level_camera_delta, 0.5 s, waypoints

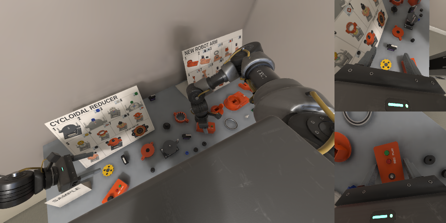R 242 681 362, 39 92 -5, -15 1 -99, 70. L -314 554 120, 60 64 48, 62 0 -79, 74. Base. Camera 714, 0 82 57, 100 0 0

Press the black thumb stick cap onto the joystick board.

R499474501500501500506 L527502500500500500488 B500500500
